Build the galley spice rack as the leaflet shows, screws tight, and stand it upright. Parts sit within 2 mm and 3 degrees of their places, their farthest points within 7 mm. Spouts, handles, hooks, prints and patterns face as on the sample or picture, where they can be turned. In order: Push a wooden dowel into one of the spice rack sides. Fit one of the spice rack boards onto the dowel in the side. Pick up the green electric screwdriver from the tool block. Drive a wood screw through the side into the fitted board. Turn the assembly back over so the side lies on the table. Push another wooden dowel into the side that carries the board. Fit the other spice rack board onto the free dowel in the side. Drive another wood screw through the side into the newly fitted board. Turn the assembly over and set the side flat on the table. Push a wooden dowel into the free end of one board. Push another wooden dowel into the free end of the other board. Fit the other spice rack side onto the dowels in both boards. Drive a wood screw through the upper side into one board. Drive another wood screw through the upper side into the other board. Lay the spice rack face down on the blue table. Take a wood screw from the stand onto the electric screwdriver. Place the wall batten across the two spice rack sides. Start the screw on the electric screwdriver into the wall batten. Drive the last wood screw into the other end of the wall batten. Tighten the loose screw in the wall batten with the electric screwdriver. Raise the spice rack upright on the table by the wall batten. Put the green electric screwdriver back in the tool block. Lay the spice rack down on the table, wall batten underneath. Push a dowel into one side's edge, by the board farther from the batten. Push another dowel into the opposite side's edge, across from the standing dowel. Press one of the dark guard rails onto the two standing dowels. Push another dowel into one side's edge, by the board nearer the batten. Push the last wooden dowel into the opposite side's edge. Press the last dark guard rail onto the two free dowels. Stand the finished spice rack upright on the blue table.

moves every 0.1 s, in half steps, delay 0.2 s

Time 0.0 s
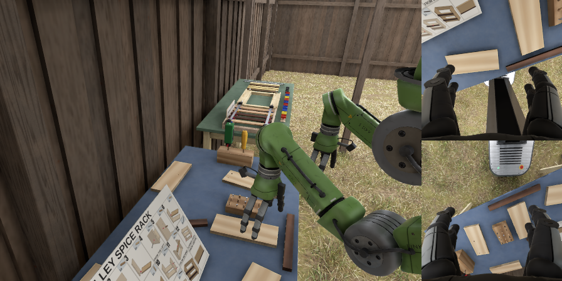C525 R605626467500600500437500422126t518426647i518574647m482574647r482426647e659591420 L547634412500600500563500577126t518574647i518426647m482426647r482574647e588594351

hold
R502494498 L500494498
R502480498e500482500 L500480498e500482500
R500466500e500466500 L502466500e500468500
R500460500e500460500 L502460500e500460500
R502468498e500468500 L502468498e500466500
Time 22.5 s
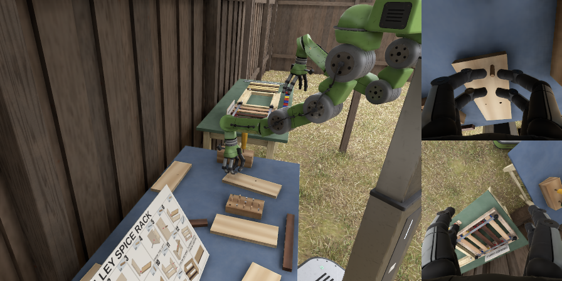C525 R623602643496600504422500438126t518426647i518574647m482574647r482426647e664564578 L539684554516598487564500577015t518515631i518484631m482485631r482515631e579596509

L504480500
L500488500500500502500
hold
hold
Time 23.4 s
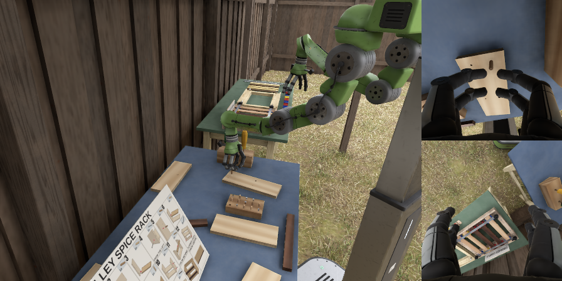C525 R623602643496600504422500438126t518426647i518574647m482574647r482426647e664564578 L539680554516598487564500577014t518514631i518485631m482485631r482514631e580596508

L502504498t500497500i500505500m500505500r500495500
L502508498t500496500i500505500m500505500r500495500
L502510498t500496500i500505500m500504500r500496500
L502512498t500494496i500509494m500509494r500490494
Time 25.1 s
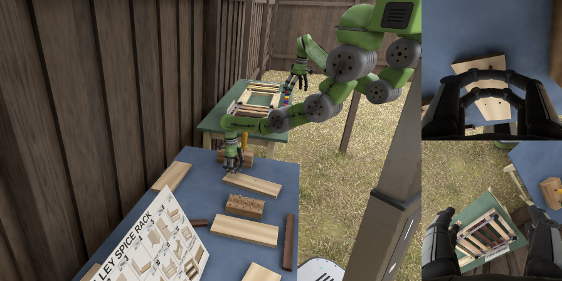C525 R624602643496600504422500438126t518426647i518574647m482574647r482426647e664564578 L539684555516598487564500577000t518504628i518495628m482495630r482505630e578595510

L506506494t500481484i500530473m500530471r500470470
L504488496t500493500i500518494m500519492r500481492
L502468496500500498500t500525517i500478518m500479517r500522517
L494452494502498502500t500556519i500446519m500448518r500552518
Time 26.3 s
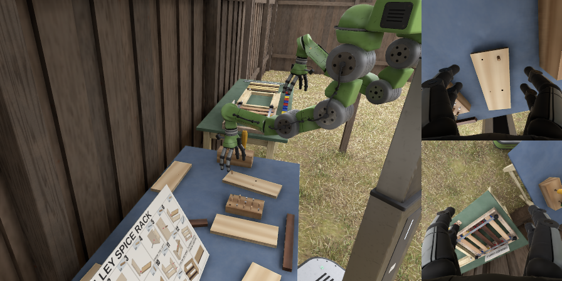C525 R624602643496600504422500438126t518426647i518574647m482574647r482426647e664564578 L535668551511599493561499579116t518566647i518434647m482434647r482566647e584596501

hold
B499501501
B494506511
B486514528
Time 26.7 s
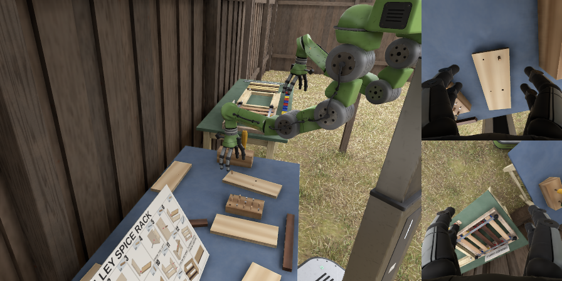C525 R623602643496600504422500438126t518426647i518574647m482574647r482426647e664564578 L535668550511599494561499579116t518566647i518434647m482434647r482566647e584596501

B477521544
B473525551
B475523546
B483517532
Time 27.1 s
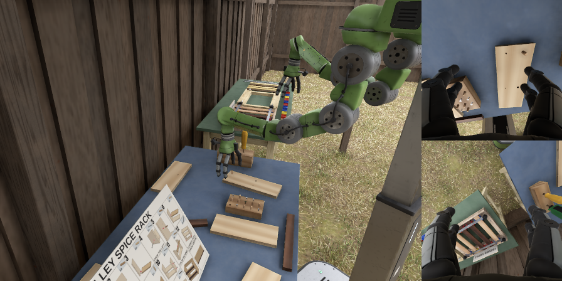C525 R609603631496600503428499431126t518426647i518574647m482574647r482426647e657564570 L529668531511599494553499585116t518566647i518434647m482434647r482566647e582597488

L505498508
hold
hold
hold
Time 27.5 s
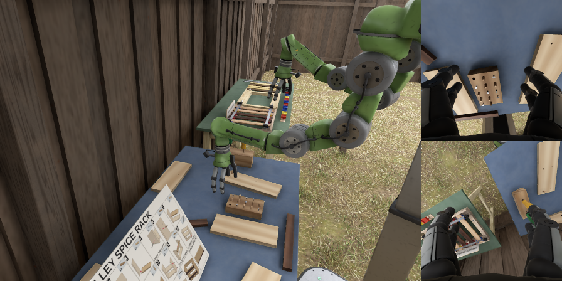C525 R596600613496600505433501426126t518426647i518574647m482574647r482426647e647564559 L525668508512599497546497589116t518566647i518434647m482434647r482566647e581596469

hold
hold
hold
hold
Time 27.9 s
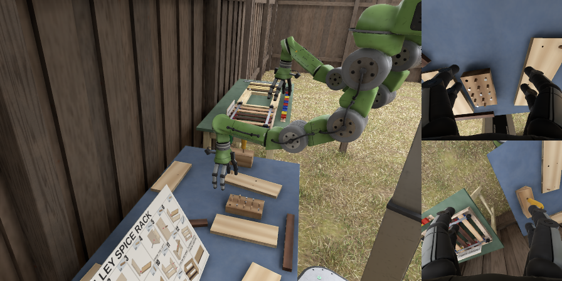C525 R597603619495600503433499426126t518426647i518574647m482574647r482426647e648564560 L525668513512599495547499588116t518566647i518434647m482434647r482566647e581596471

hold
hold
L504500494498490500500
L504500476498476500500
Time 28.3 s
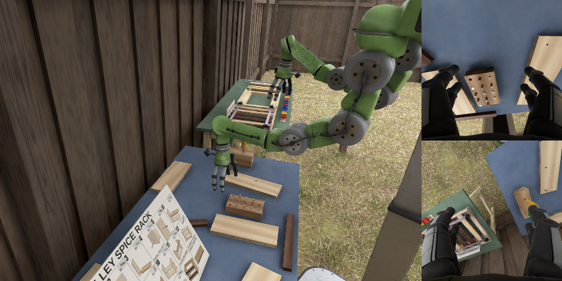C525 R597601616496600504433500426126t518426647i518574647m482574647r482426647e648564559 L525668510512599496547498588116t518566647i518434647m482434647r482566647e581596470

L505500458498464498500
L504500448498456496500
L503502440496446496500
L505502433494438496500
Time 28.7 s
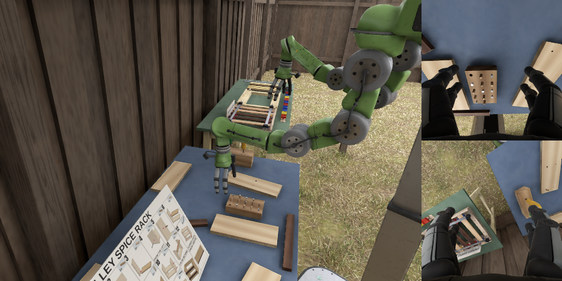C525 R597602617496600503433500426126t518426647i518574647m482574647r482426647e648564559 L525668506513599496529500596116t518566647i518434647m482434647r482566647e583598468

L507502429494434496500
L506502427494432496500
L506502427492432497500
L506502425492432497500
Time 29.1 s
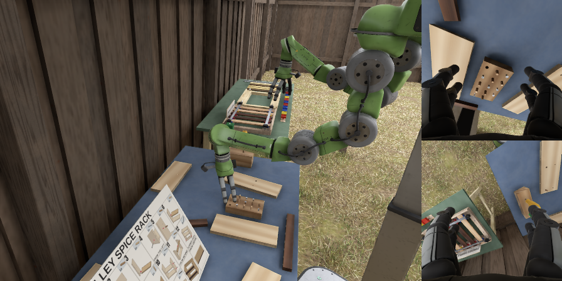C525 R597602616496600504433500426126t518426647i518574647m482574647r482426647e648564559 L526669493517599500490502599116t518566647i518434647m482434647r482566647e586600461

L506502425494432496500
L508502425494432496500
R502498498 L508502425492432497500
L508502425492432497500
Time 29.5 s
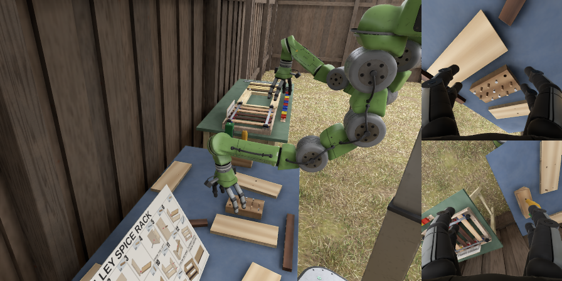C525 R597602617496600504433500426126t518426647i518574647m482574647r482426647e648564559 L527669476518598505438508578116t518566647i518434647m482434647r482566647e590603454

L508502427494432496500
L508500427494432496500
L508500425492432497500
L508500425492432497500
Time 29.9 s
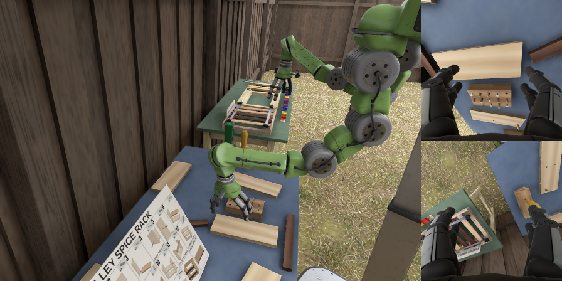C525 R597602616496600504433500426126t518426647i518574647m482574647r482426647e648564559 L528670462517598509411512543116t518566647i518434647m482434647r482566647e594605449

L510500427492432499500
L510500427492432499500
L510500427492432497500
L508500427494432496500
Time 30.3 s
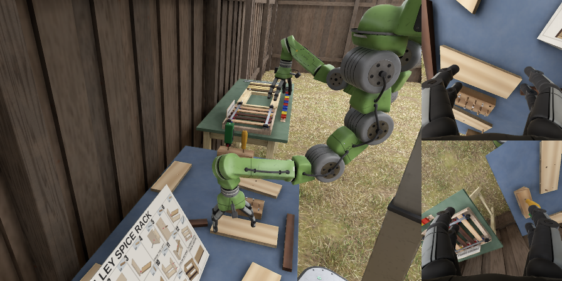C525 R597602616496600504433500426126t518426647i518574647m482574647r482426647e648564559 L530670445513598512402515487116t518566647i518434647m482434647r482566647e598606446

L510500427494432496500
L510500427492432497500
L510500427492432497500
L510498427492432499500
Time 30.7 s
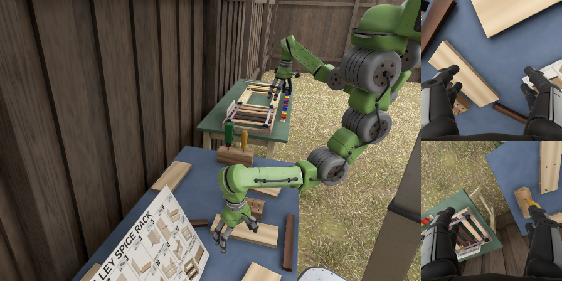C525 R597602616496600504433500426126t518426647i518574647m482574647r482426647e648564559 L532670429509599514421516441116t518566647i518434647m482434647r482566647e600608443

L511498429492432499500
L511498431492432497500
L511500431494432496500
L511500431494432498500
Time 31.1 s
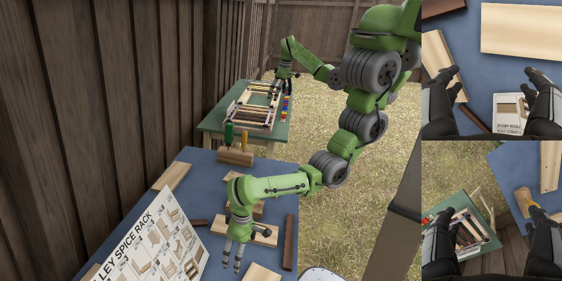C525 R597602616496600504433500426126t518426647i518574647m482574647r482426647e648564559 L533670414504599512460513409116t518566647i518434647m482434647r482566647e600609441

L511500433492432497500
L511498435492430497500
L511500439492430497500
L510498441492432499500
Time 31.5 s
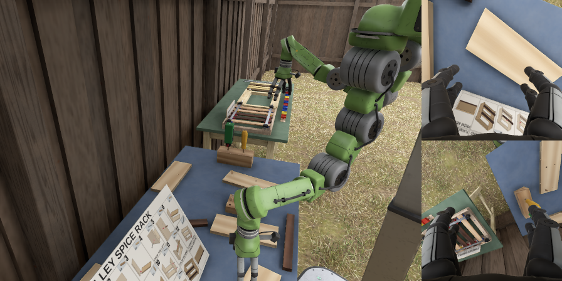C525 R597602616496600504433500426126t518426647i518574647m482574647r482426647e648564559 L535671401501600510503510401116t518566647i518434647m482434647r482566647e599609437

L510500447494432498500
L509500455494434498500
L507500465494440498500
L506500477494446498500
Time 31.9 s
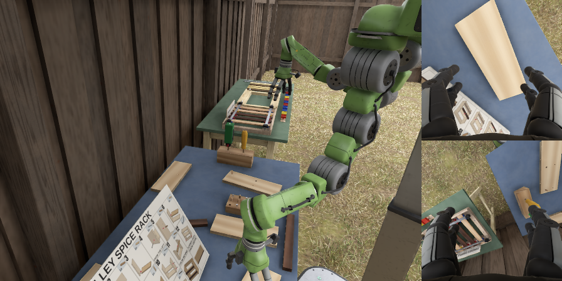C525 R597602616496600504433500426126t518426647i518574647m482574647r482426647e648564559 L537671387499600505557504418116t518566647i518434647m482434647r482566647e597609434

L503502486496454498500
L503504492496464498500
L504516498498480500500
L502524500
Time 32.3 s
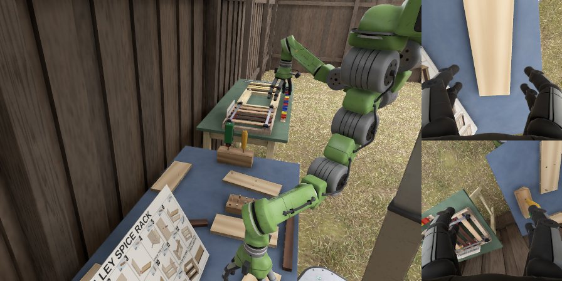C525 R597602616496600504433500426126t518426647i518574647m482574647r482426647e648564559 L537671383499600501581501442116t518566647i518434647m482434647r482566647e596610432

L502516500500500500500
L502504500
hold
hold
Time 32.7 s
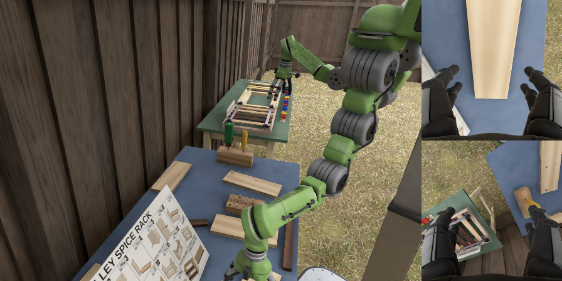C525 R597602616496600504433500426126t518426647i518574647m482574647r482426647e648564559 L537675383500600500586500449116t518566647i518434647m482434647r482566647e596610432

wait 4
L504512498
L504528498
L502538498
L502540498
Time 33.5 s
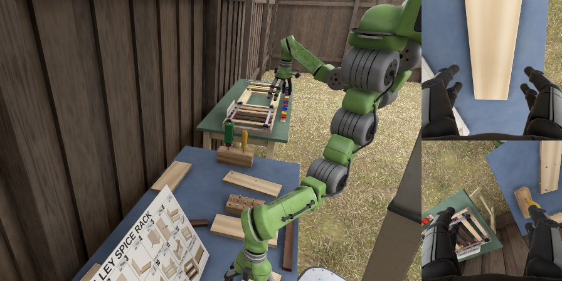C525 R597602616496600504433500426126t518426647i518574647m482574647r482426647e648564559 L537677382500600500586500449116t518566647i518434647m482434647r482566647e596610432

L502538498
L502532500
L502524500
L502518500
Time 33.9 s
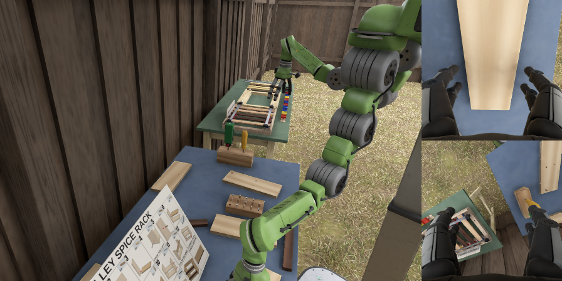C525 R597602616496600504433500426126t518426647i518574647m482574647r482426647e648564559 L537686382500600500586500449116t518566647i518434647m482434647r482566647e596611431

L502510500
hold
hold
hold
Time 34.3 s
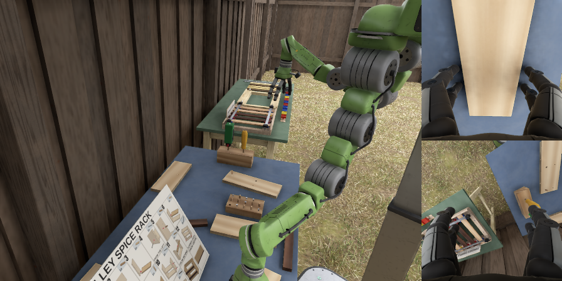C525 R597602616496600504433500426126t518426647i518574647m482574647r482426647e648564559 L537689382500600500586500449116t518566647i518434647m482434647r482566647e595611431

Lt500493500i500506500m500506500r500495500
L502498500500498500500t500487500i500511500m500511500r500489500
Lt500488500i500512500m500512500r500489500
Lt500492500i500511500m500511500r500489500
Lt500505500i500499500m500499500r500496500
Lt500501501i500508501m500509501r500492501
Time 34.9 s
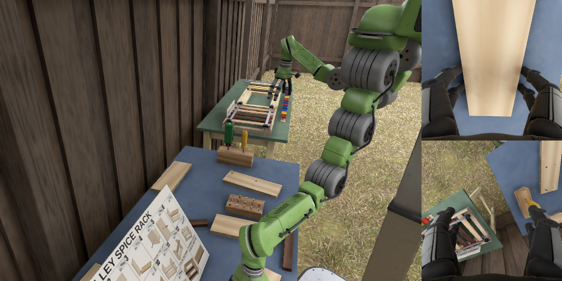C525 R597602616496600504433500426126t518426647i518574647m482574647r482426647e648564559 L537689382500600500586500450098t518556647i518443647m482443647r482557647e595611431

Lt500489501i500524500m500524500r500477500
Lt500476501i500540497m500540497r500461497
Lt500475500i500541495m500542495r500457495
hold
L502494500m500540495r500456495
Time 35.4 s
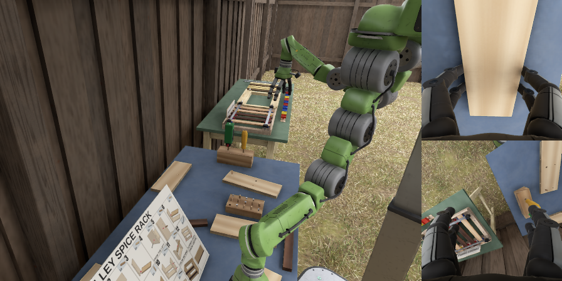C525 R597602616496600504433500426126t518426647i518574647m482574647r482426647e648564559 L537689382500600500587500450094t518557648i518447647m482447647r482556647e595611431

L502476500
L502458500498502500500
L502454504492508495500
L501460512483516487500
L498466524473528482500
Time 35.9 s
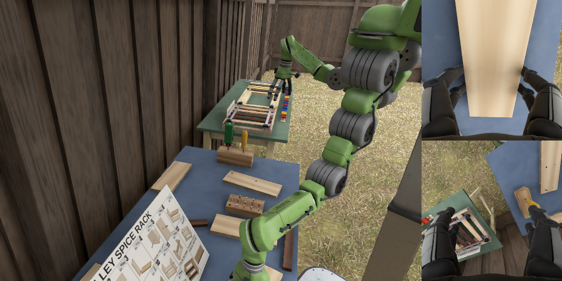C525 R597602616496600504433500426126t518426647i518574647m482574647r482426647e648564559 L537684382500600499586499449094t518557648i518447647m482447647r482556647e596611432

L495470537466534479500
L496474554464536475500
L495474565464538475500
L496474573464538475500
